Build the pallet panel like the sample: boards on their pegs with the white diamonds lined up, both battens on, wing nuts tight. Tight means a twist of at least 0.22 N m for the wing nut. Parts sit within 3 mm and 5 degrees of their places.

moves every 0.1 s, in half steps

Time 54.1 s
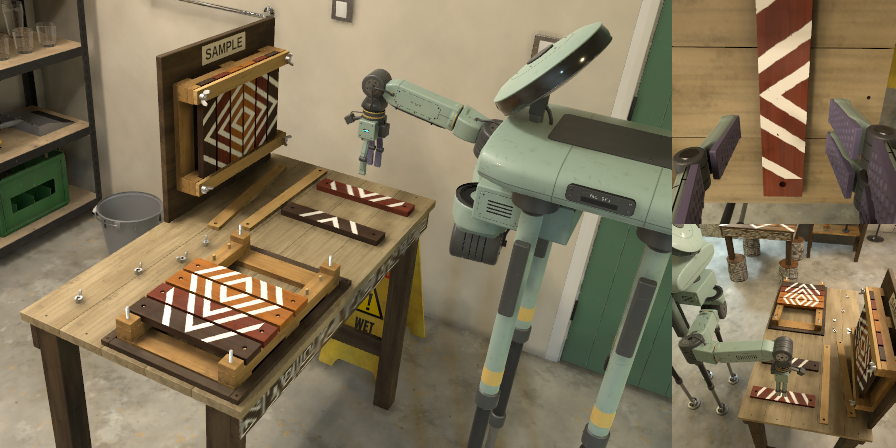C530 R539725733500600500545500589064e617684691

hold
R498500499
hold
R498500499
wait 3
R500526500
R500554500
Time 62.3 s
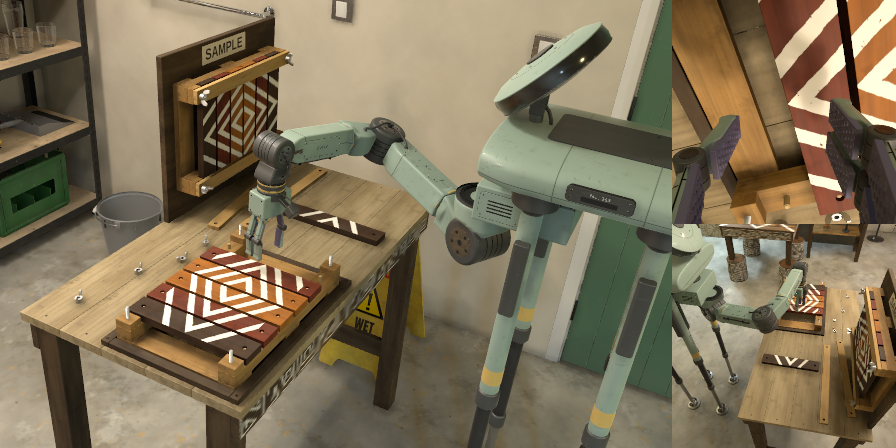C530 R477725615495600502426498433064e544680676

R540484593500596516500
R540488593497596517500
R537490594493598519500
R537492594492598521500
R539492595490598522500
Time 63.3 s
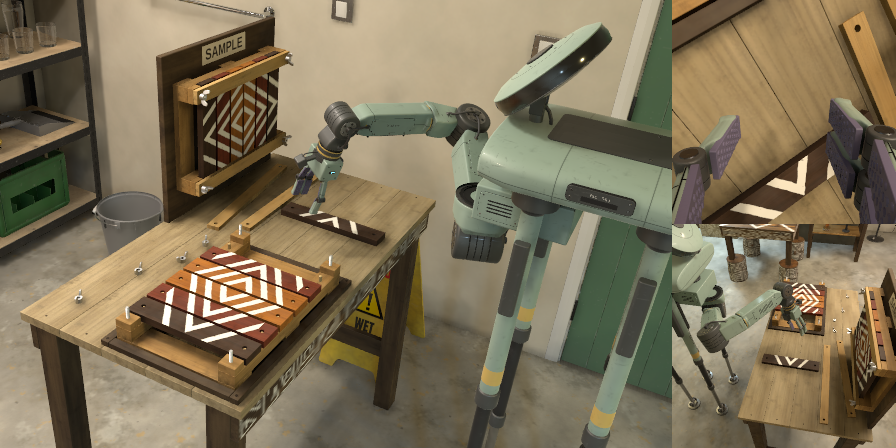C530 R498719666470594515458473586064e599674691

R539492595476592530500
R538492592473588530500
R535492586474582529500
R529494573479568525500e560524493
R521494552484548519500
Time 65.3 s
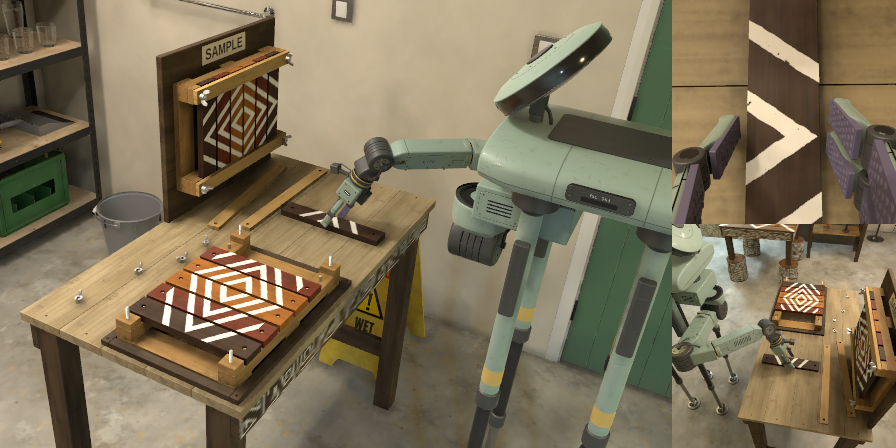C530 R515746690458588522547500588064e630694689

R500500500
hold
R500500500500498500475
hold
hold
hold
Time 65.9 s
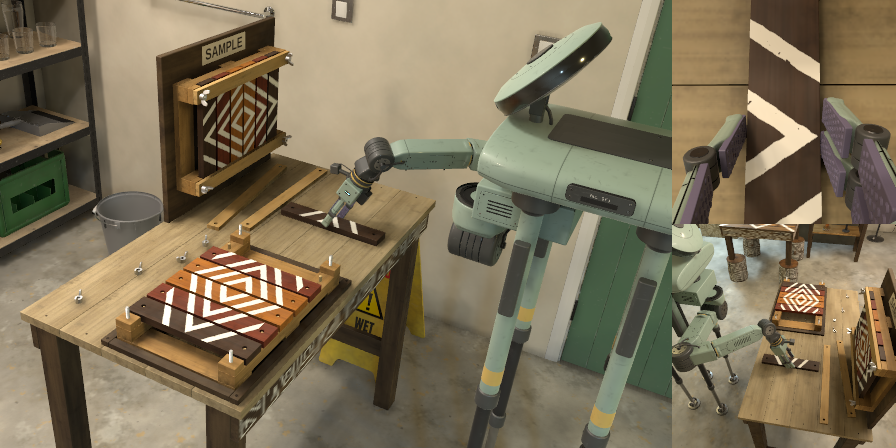C530 R515746690458588522546500589055e630695689

hold
hold
hold
hold
R500496500
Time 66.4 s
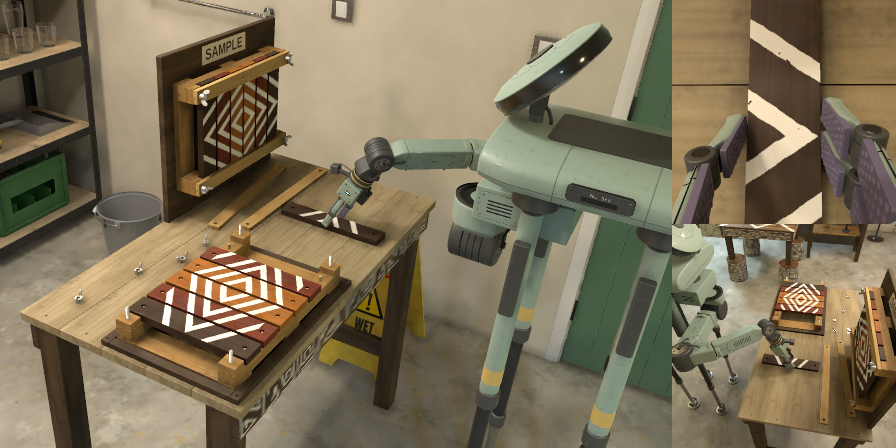C530 R515746690458588522546500589054e630695689

R498470499
R498438496
R490406478
R479390457
R464402428
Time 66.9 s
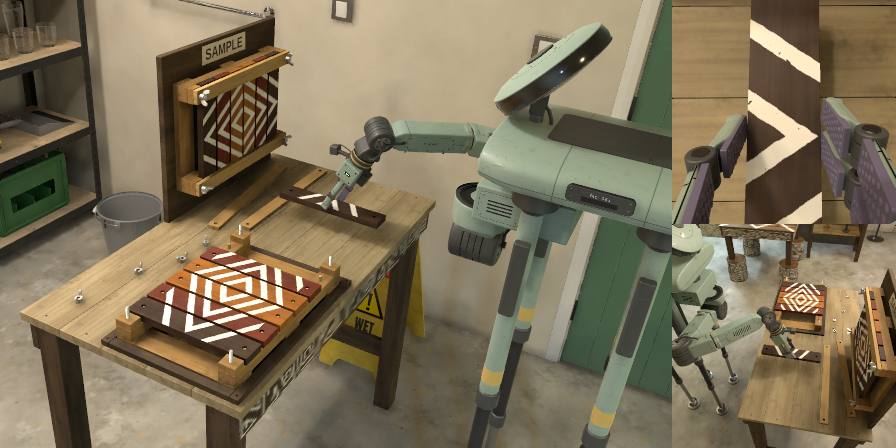C530 R513728685458588522546500589054e627685688

R453424403
R444452386e403452508
R441476379e383476513
R439490376e365498513
R438498373e353500502
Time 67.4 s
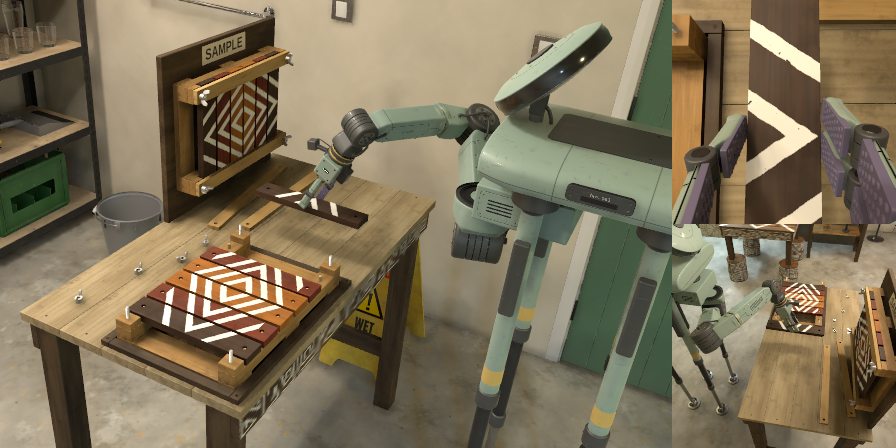C530 R498715655458588522547500589054e598674691

R439506376e350508491
R440514377e356498473
R442532382e362504463
R448548395500498500500e375524464
R466556431e417534479
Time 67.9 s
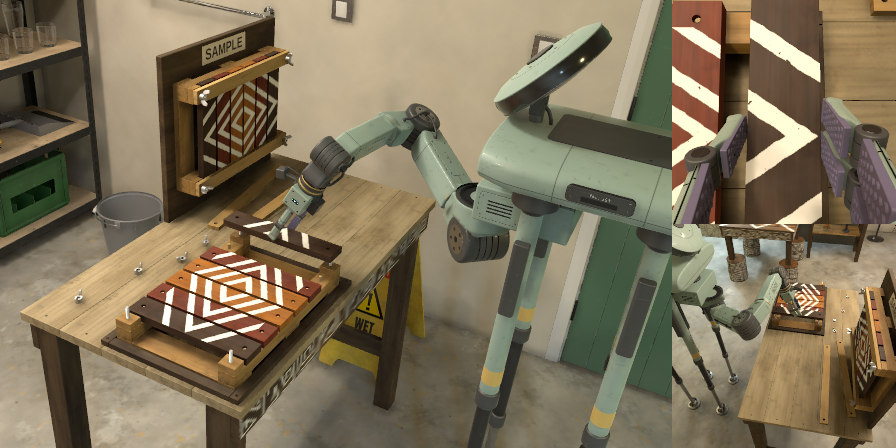C530 R482722624459588523546499589054e560675683

R484554465497498501500
R495534488
hold
hold
hold
R502500501
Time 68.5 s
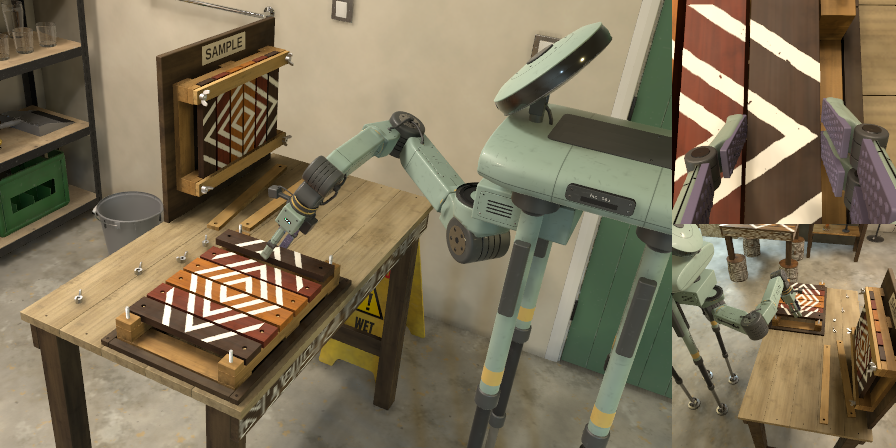C530 R480730619458588521546500589054e554679682

R502504501502498501500
R500512500
R500518500
R500514500
hold
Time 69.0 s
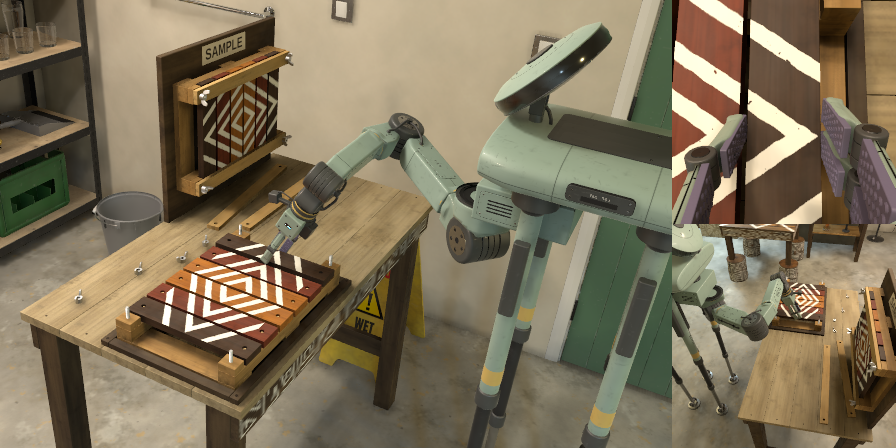C530 R480733619457588521545500589054e554680682

hold
hold
R500500500500500500510
hold
hold
hold
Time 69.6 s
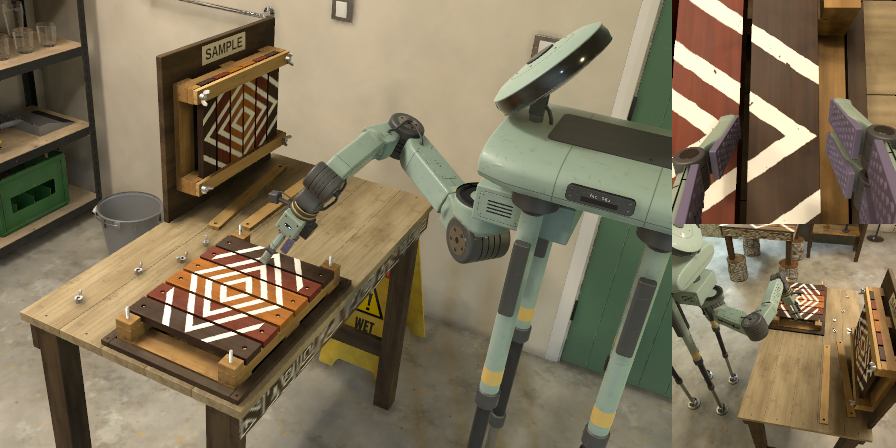C530 R480733619457588521545500589064e554681682

hold
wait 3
R501480503500500500495
R499462513502496497485
R500462551506482490500
R499474592508466482486
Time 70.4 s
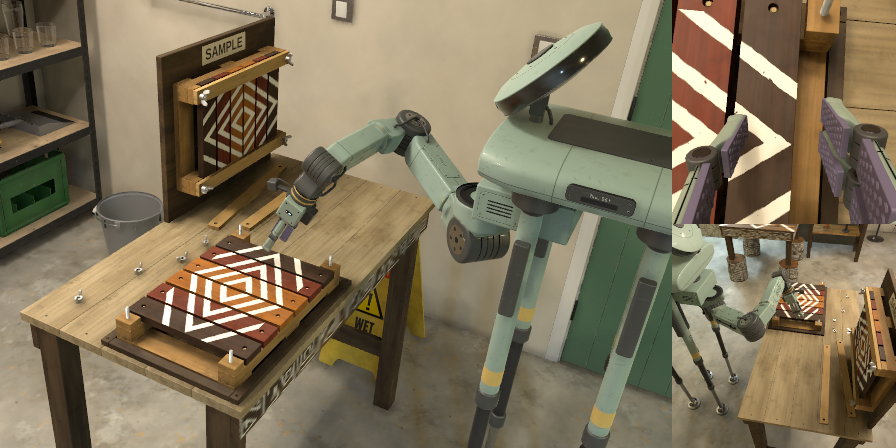C530 R480726626460589520536495593049e558679684

R500486618511454477500
R501494633512448475500
R501500635511446474500
R500504634510446476500e543532521
R500504634509446477500e533526515
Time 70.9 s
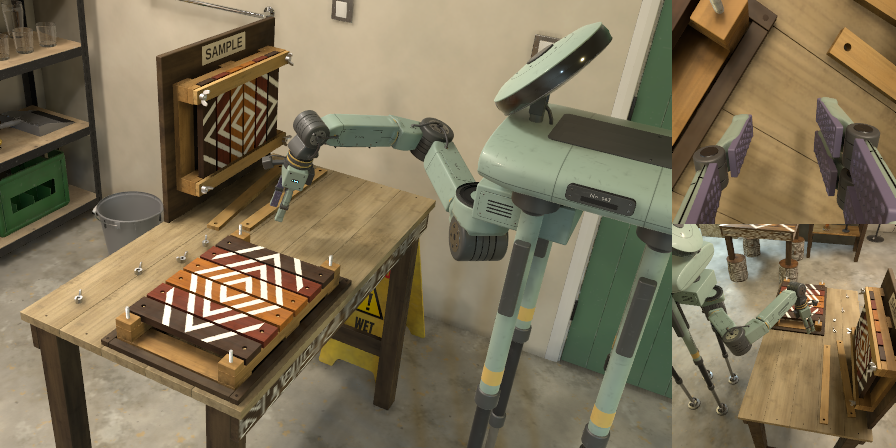C530 R480725662474596512486484598046e575686692

R500504637509444477500e520520509
R501504635506444478500
R500506634505442480500
R498506633504444481500
R499504636502442480500
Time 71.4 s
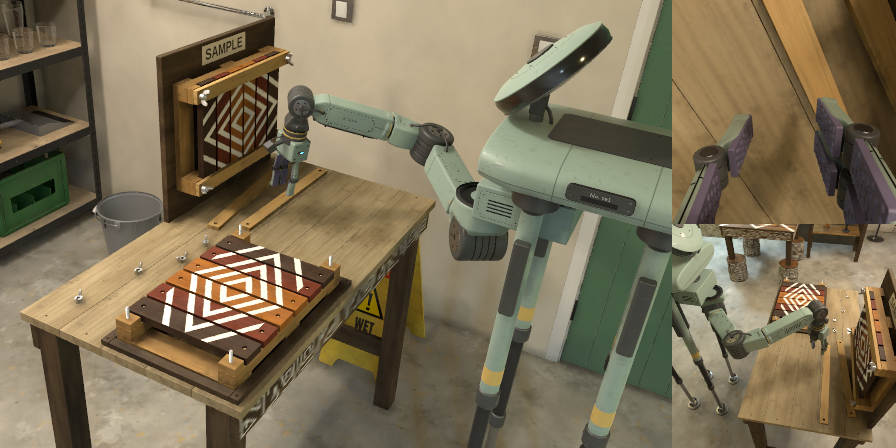C530 R481727699489599504437489577046e576690693

R501502633500442481500
R499502625500446484500
R498502601500456488500
R499502569501470491500
R499500537503484495500
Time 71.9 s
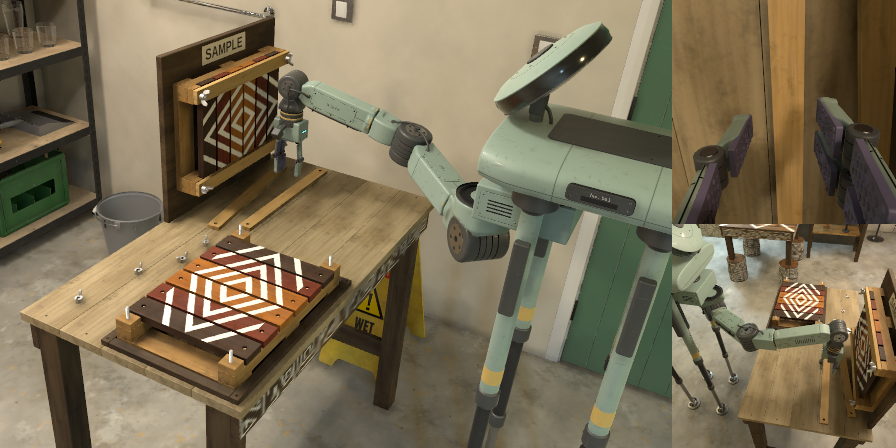C530 R482728725500600499412500547046e562688688

R496498511503494499500
hold
hold
hold
hold
R498500499
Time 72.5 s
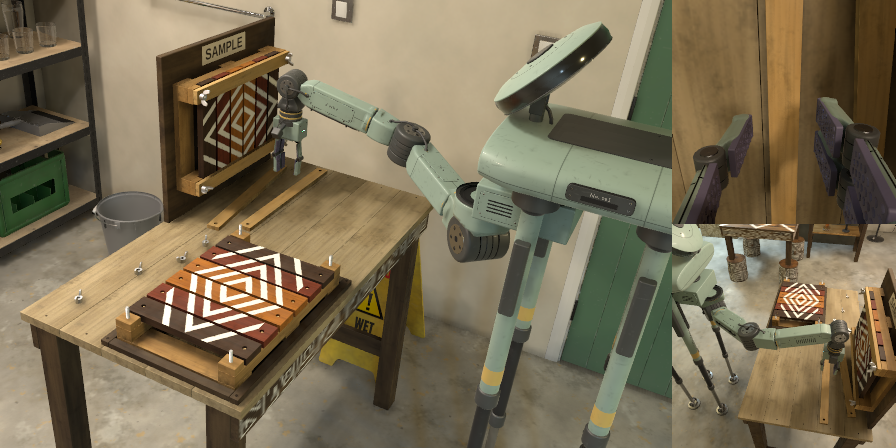C530 R481727726500600500411500546046e560688687

hold
hold
hold
R500526500
R500554500
R499578502
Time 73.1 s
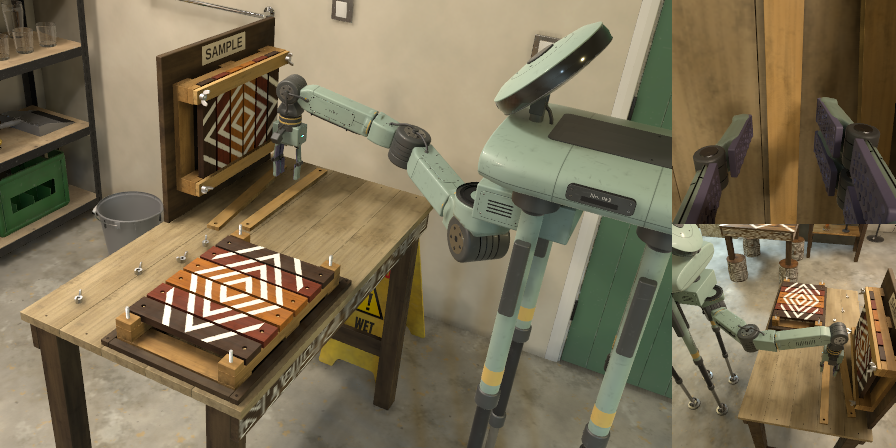C530 R481733726500600500411500546046e561691689

R500584500
R500572500
R500548500
R500524500
hold
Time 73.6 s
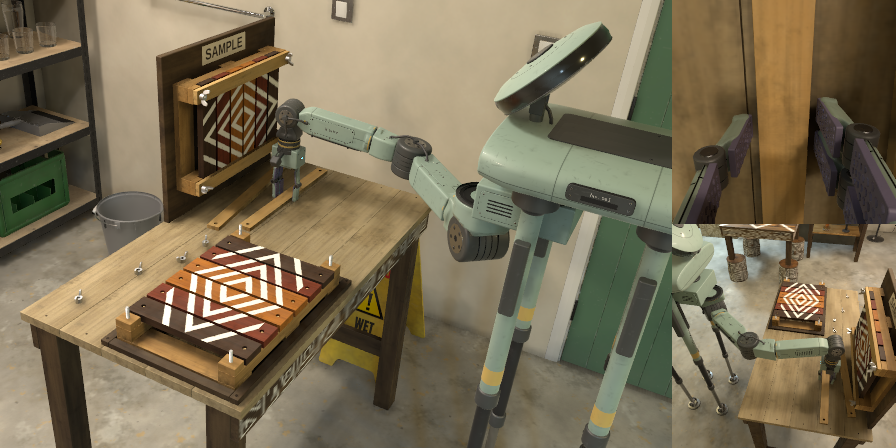C530 R481749726500600500411500546046e564699691

hold
R500498500
hold
hold
R500500500500500500474
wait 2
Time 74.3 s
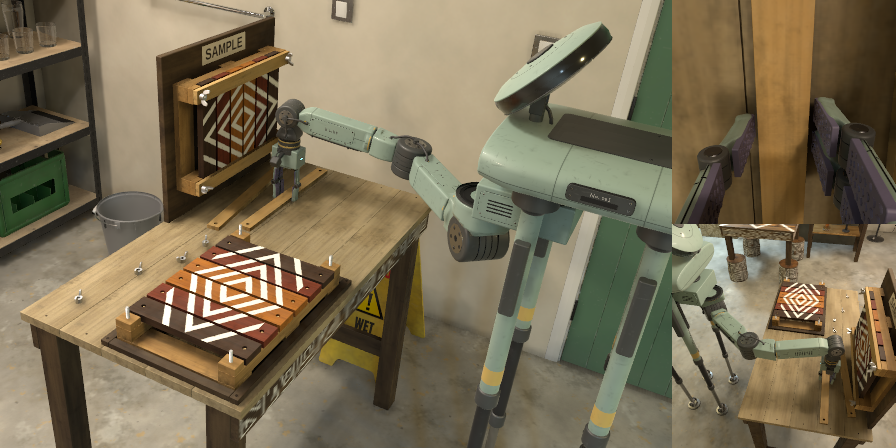C530 R481749726500600500411500546039e564699691

hold
hold
hold
hold
hold
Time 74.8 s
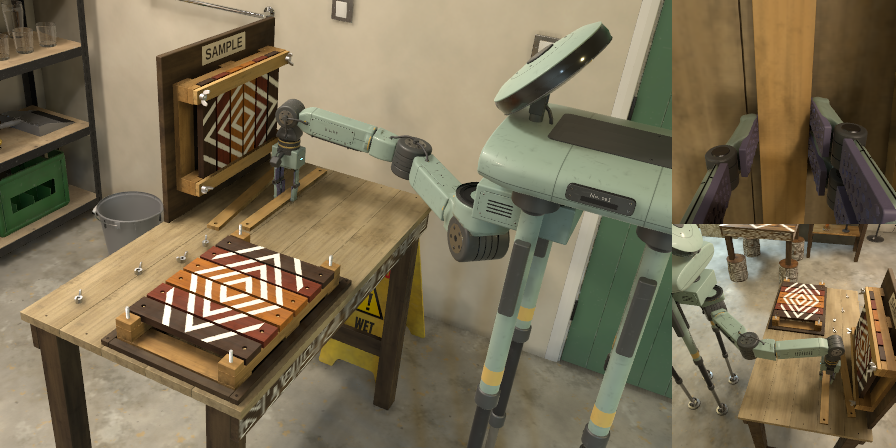C530 R481749726500600500411500546035e564699691

R500486500
R500460500
R499426495
R500396484
R503392460
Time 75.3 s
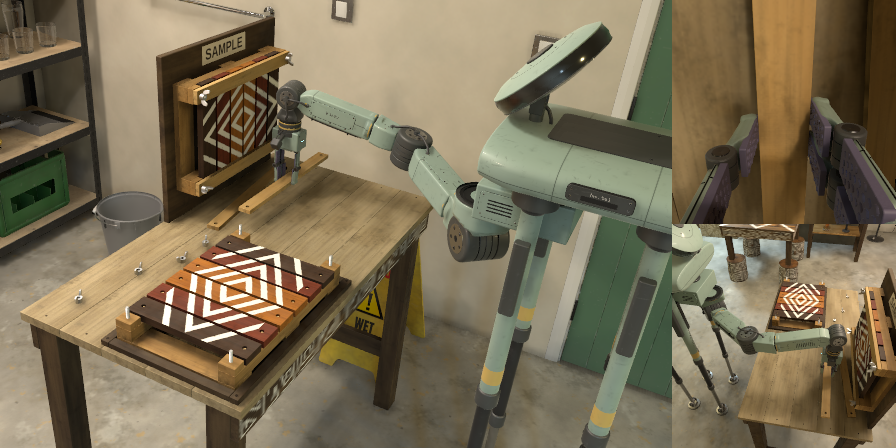C530 R481731724499600500411499546035e562692689

R505402429e516442493
R508430400e529452498
R509464382e535472504
R509486371
R510498369
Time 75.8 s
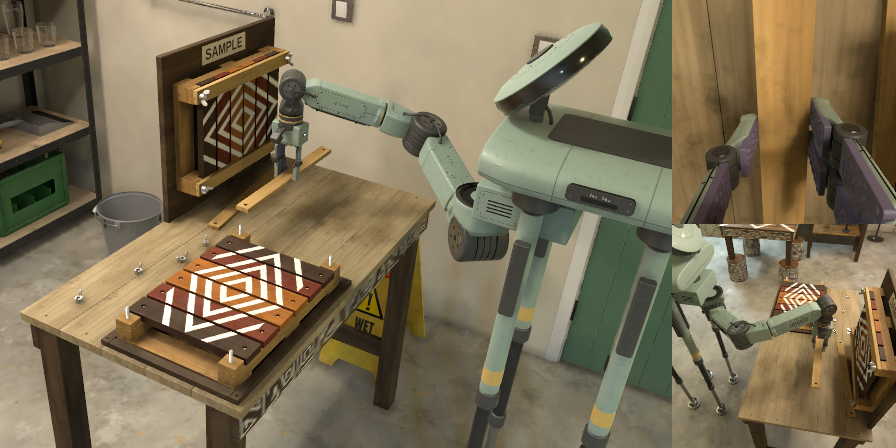C530 R483718694499600501411499546035e570681689

R509502366
R510502369
R508500368
R509500366
R510502364
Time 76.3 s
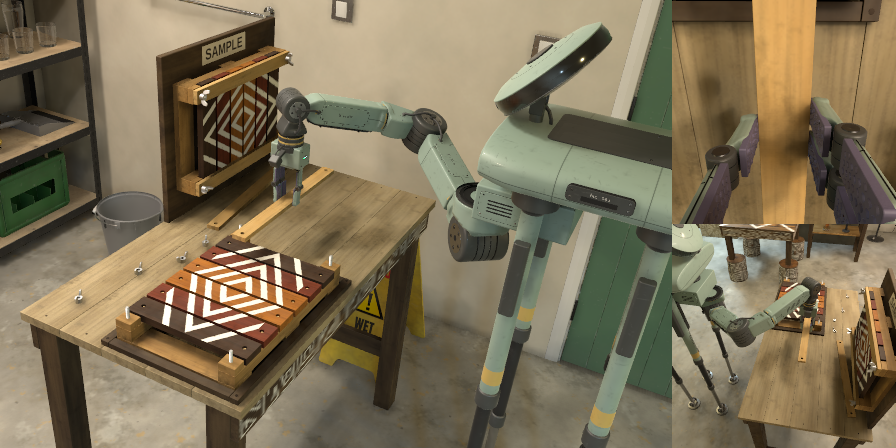C530 R485719659499600501411499546035e569678688

R509502366
R507500365
R507500365
R508502368e441496470
R510502369e435498464
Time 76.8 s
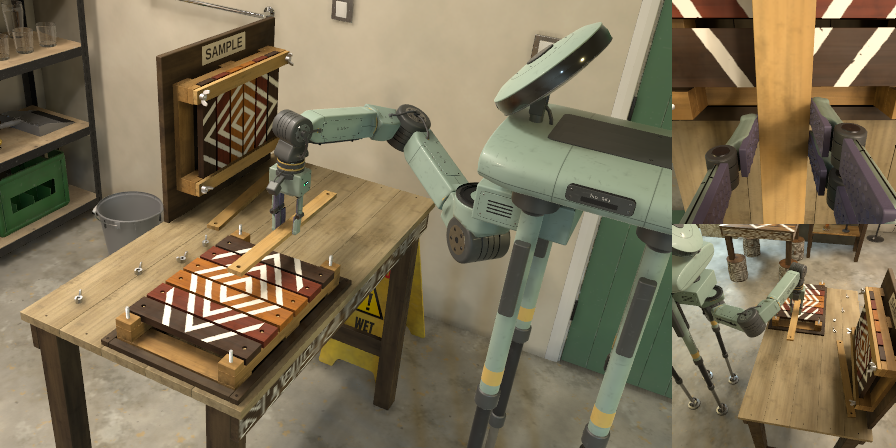C530 R487719624500600501411499546035e557674681

R508502368
R509498366
R508500368
R510502369
R508506372e428500430
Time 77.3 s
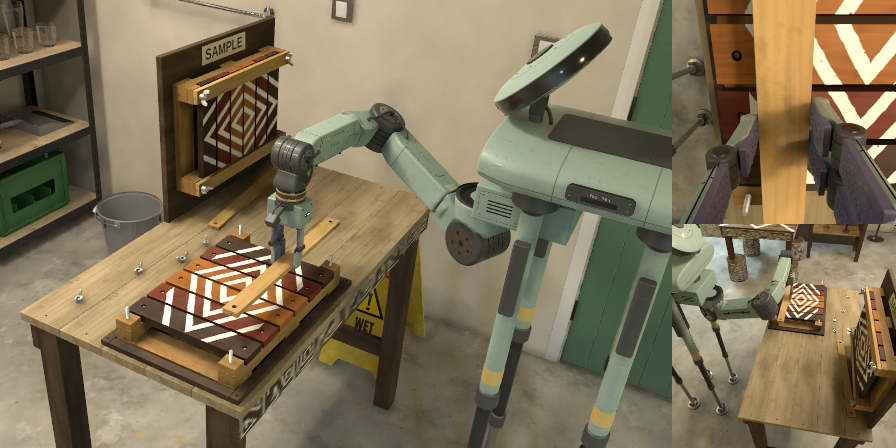C530 R489719588500600501411499546035e539669666

R507512379e429512428
R505524401e434532438
R504532438e453538461
R502528469
R502512489
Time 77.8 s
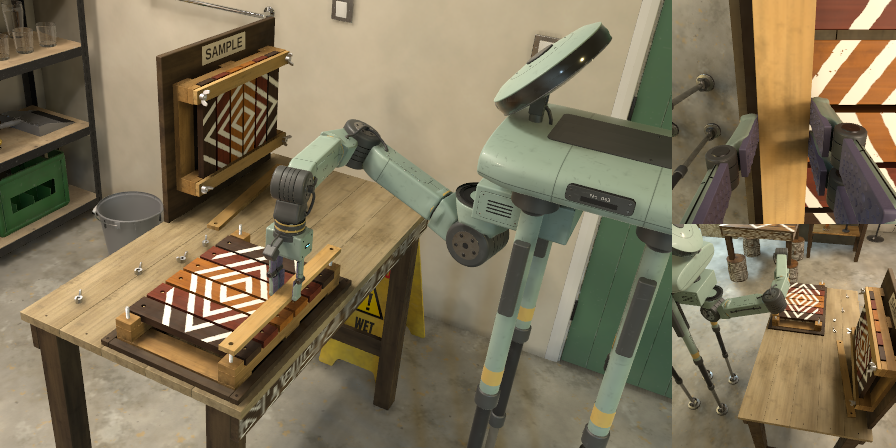C530 R490725569500600500411500546035e524675652

hold
hold
hold
R499500502
R499504502
R500512500
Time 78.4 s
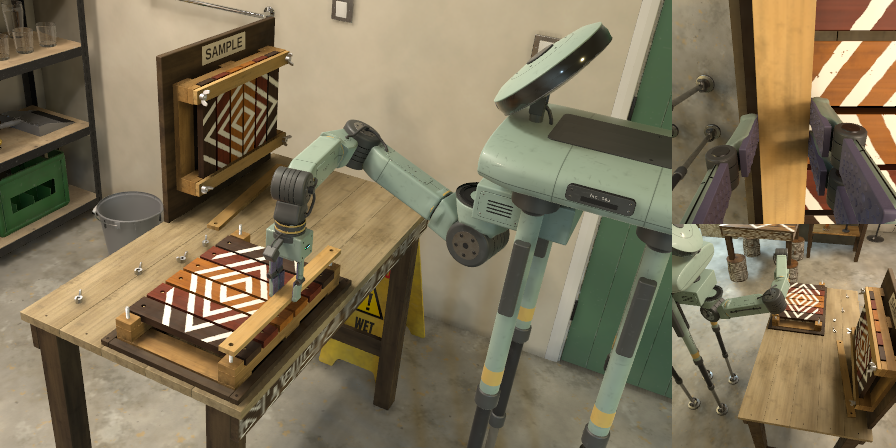C530 R490726570500600500411500546035e524676653

R500518500
R500522500
R500524500
R500522500
R500520500
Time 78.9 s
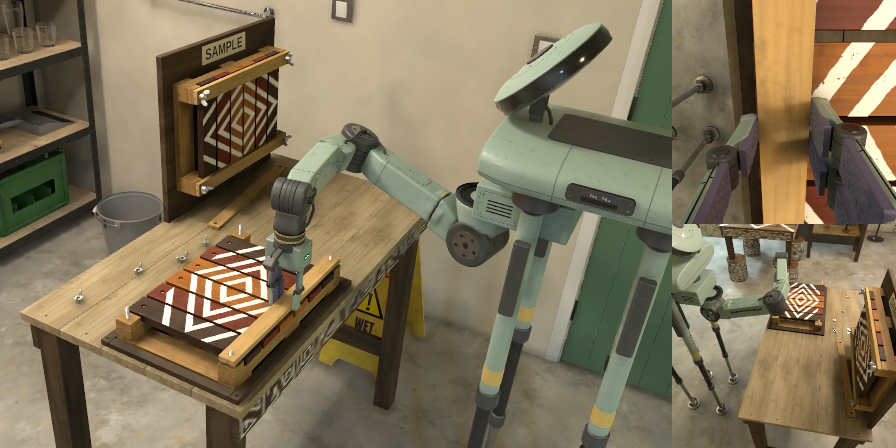C530 R490732570500600500411500546035e524678653

R500512500
hold
hold
R500500500500500500511
hold
hold
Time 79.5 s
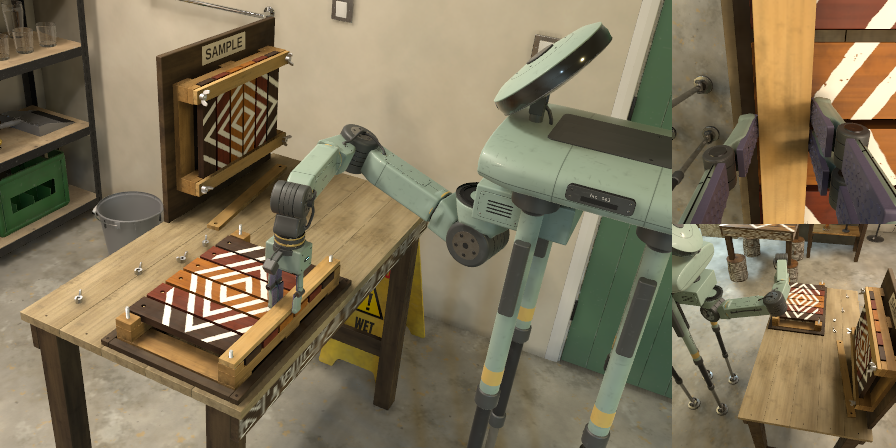C530 R490733570500600500411500546041e524679653

hold
hold
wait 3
R501480503500500500495
R501460514499504502486
R506458552502512508500
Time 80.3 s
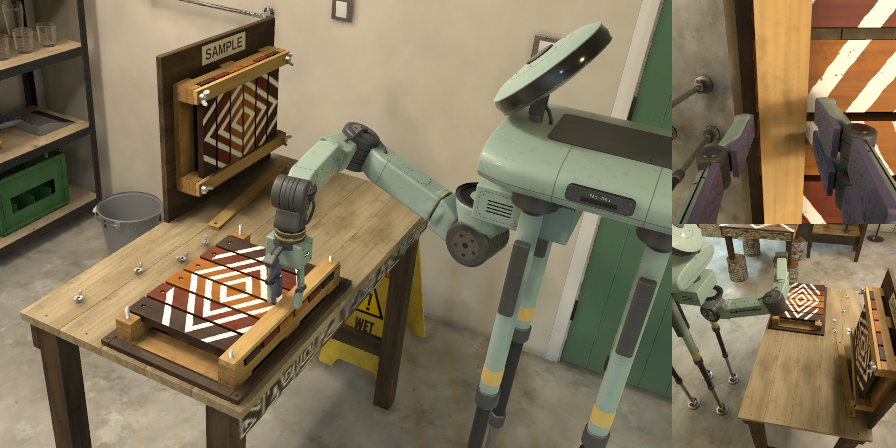C530 R490729571499600500412499547041e525677654

R511468595504522514489
R514478622504528516500
R517486628503530518500
R519492634505532519500e608504589
R517494633503532518500
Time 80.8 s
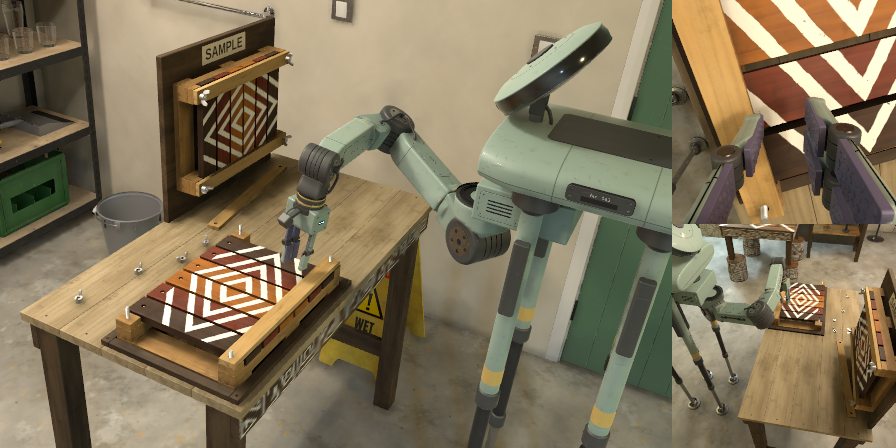C530 R495723601484599505427485566030e549674676

R517496637502532520500
R518496636501530522500
R517494633499530521500
R516494630499530521500
R516496635498530522500
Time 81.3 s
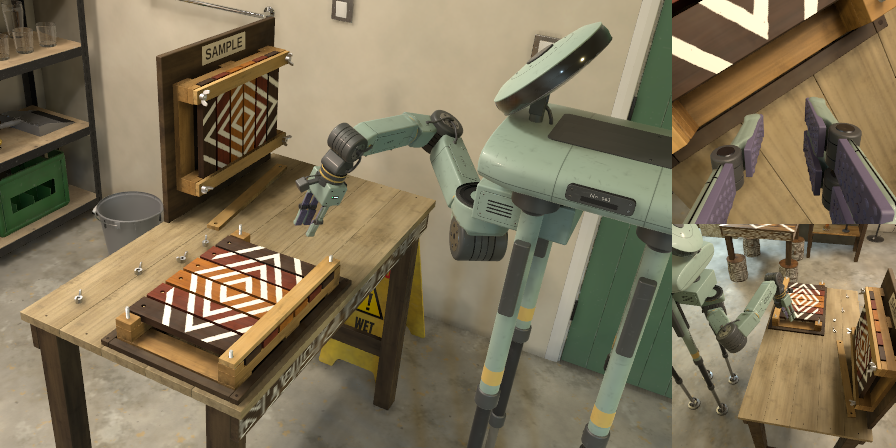C530 R499722638467594512453473584030e583681692

R517496633496528523500e620560522
R517494633496528523500
R517494633496528523500
R518494631493528524500
R518496631492526525500
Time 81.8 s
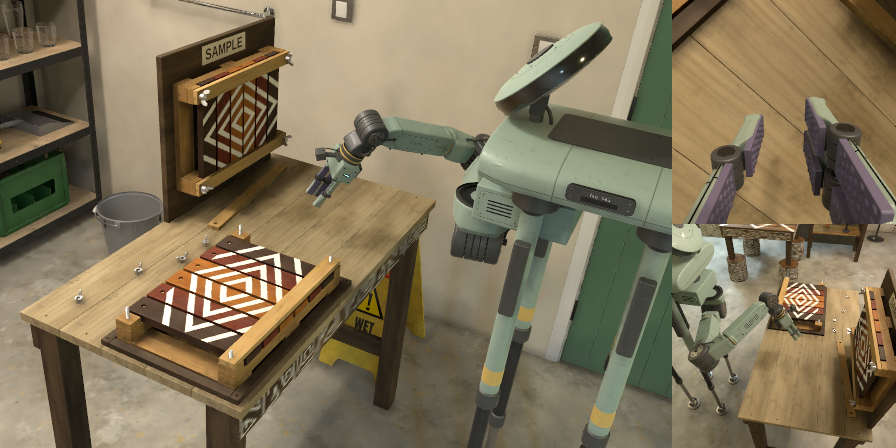C530 R504720673451585518483471594030e613698695

R516496635492526525500
R517494633492526525500
R516494630490524524500
R518494636489526526500
R516494630488524525500
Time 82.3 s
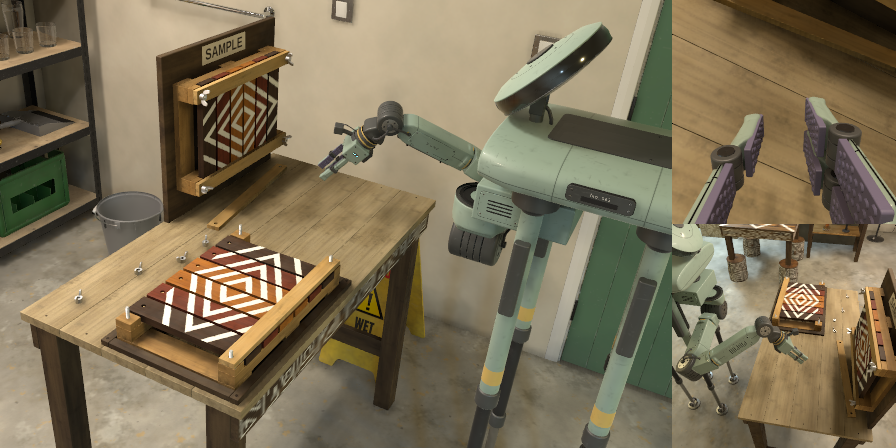C530 R509719710437574523512480597030e629713690

R515494632487522527500
R516494630487522527500
R516494626488520525500
R511494604490516522500
R506496573493512517500
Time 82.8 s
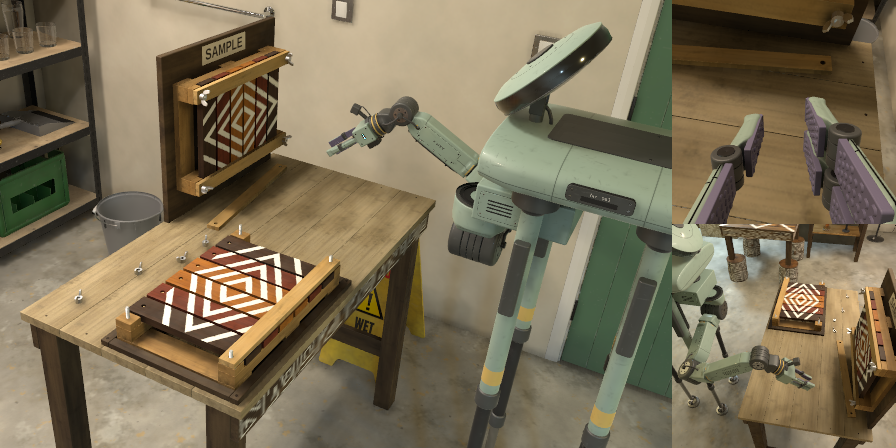C530 R514717743426562527532497595030e629723689

R502498540496508511500
R499498513
hold
hold
hold
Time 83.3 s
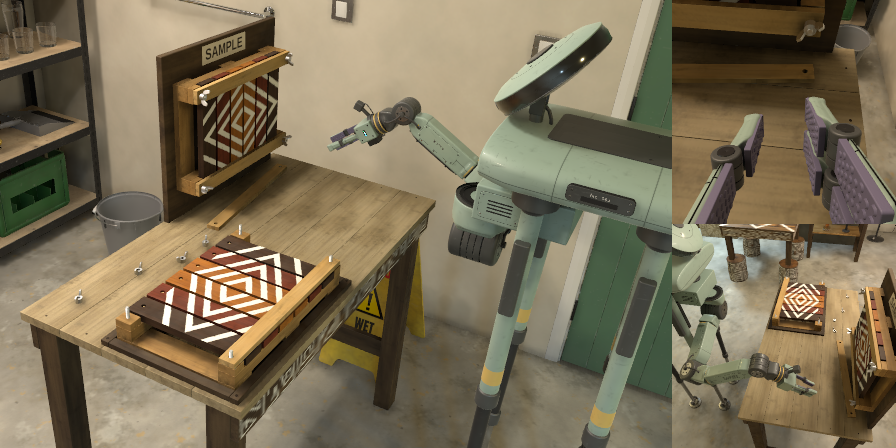C530 R515717748424558529535500594030e628725689

hold
B501501500
B504506500
B508513500
B512520500
B516526501
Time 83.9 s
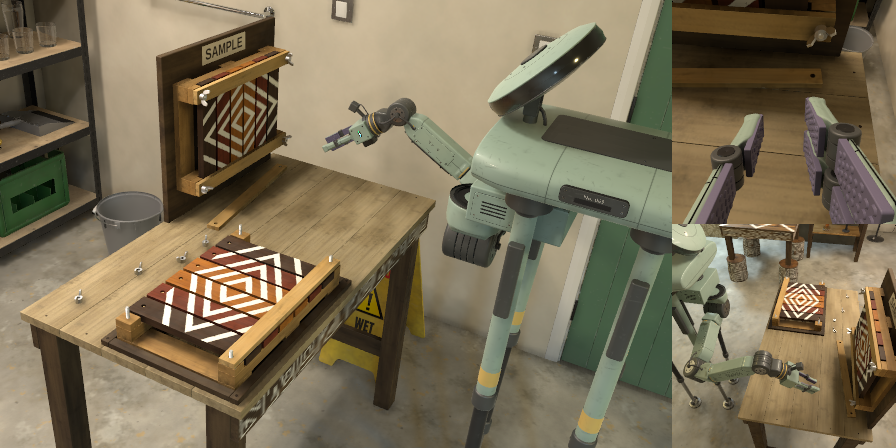C530 R510717745424558529535500594030e623725686

B519531501
B521536500
B523538500
B524541501
B525541501
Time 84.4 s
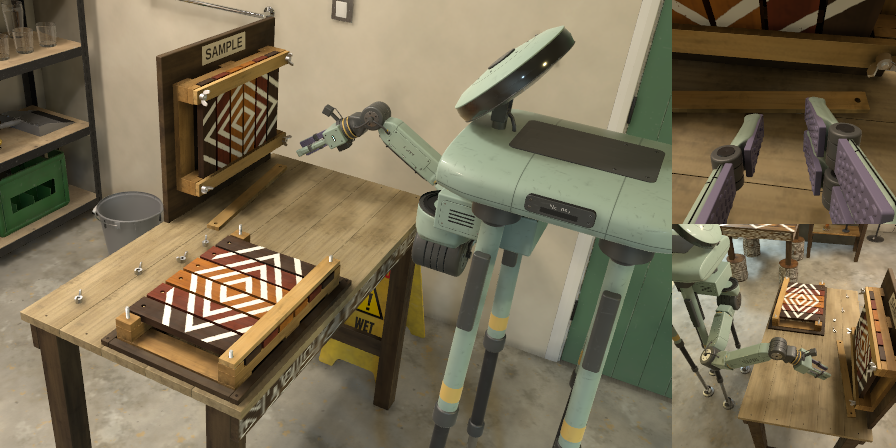C530 R490717733424558528535500594030e604725674

B524540500
B523538500
B521534501
B519531501
B515525500
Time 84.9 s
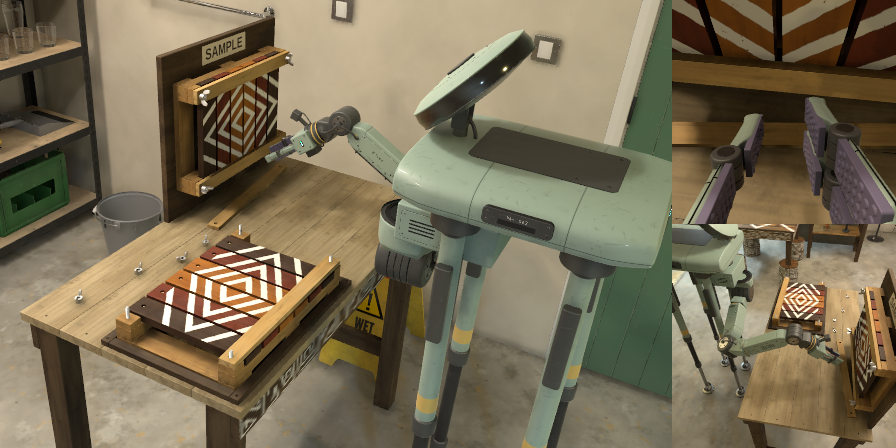C530 R470717720424559528535500594030e584725662

B512520500
B508513500
B504507500
hold
hold
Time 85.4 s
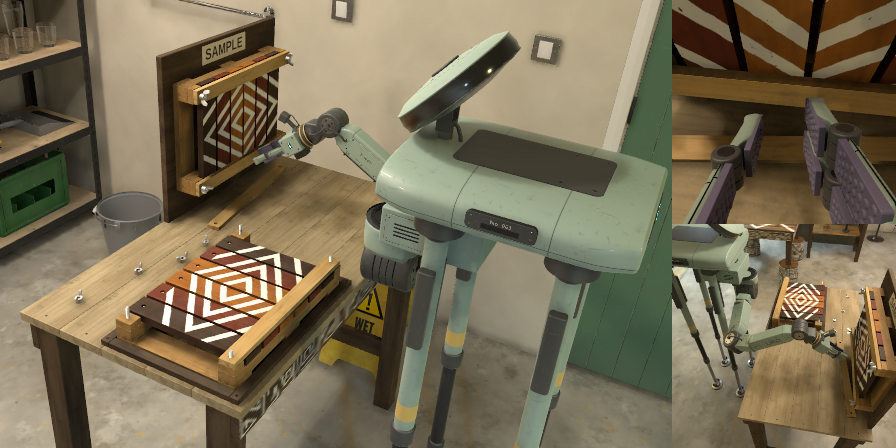C530 R464717717424558528535500594030e578725658

hold
hold
hold
R496522500
R490548501
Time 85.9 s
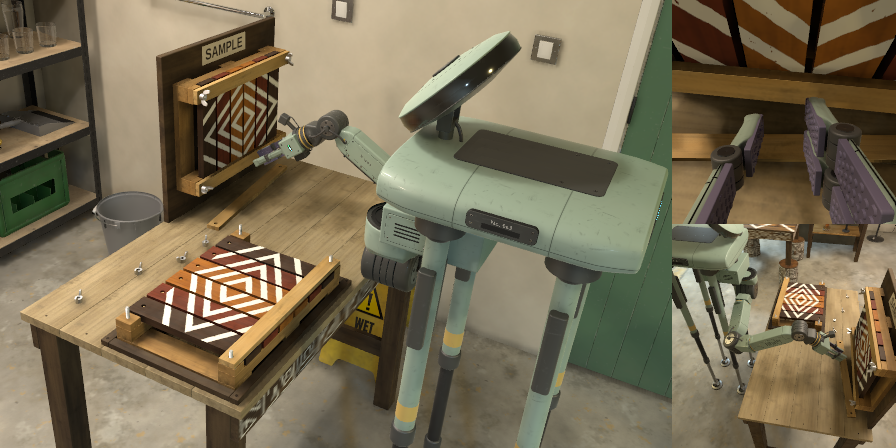C530 R463720717424558528535500594030e578726658

R486578501
R482594503
R473590507
R462570513
R457542519
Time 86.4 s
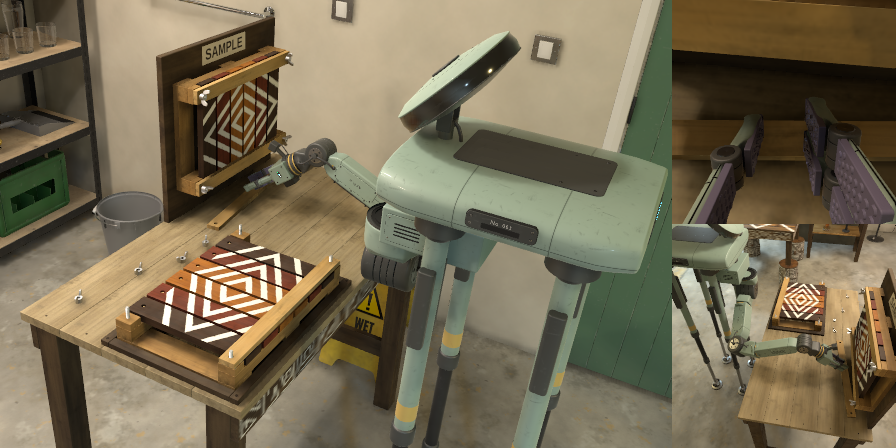C530 R456741719424558528535500594030e575737655

R453520521
R457506521
R464504518
R480510511
R497516501
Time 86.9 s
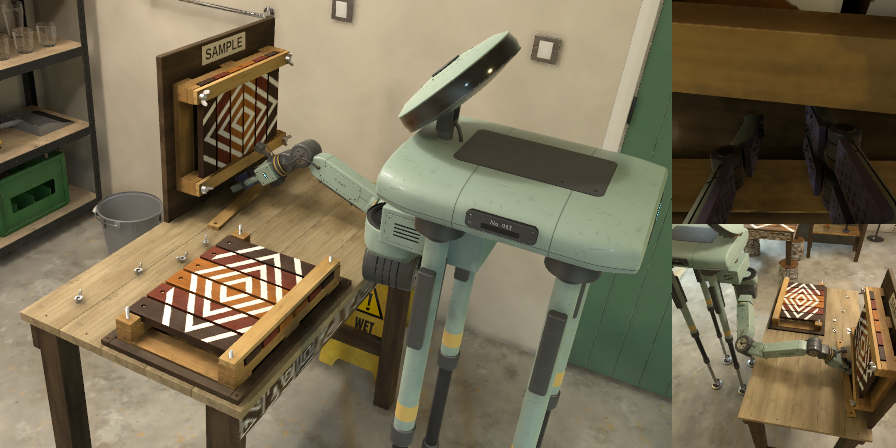C530 R447744723424559528535500594030e566736659

R521514492
R541504482
R553502473
R557502471
R550502474498500499500
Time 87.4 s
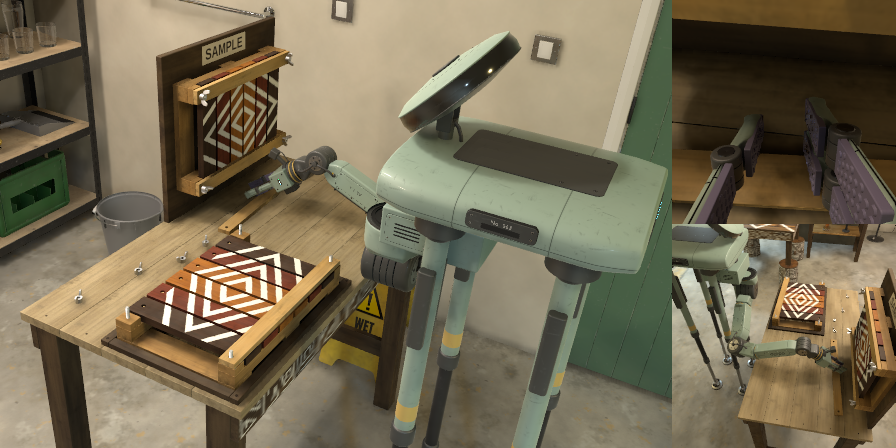C530 R459745717424558529535500594030e576740654

R540500479
R524488486
R509476496
R500470500
R497474501
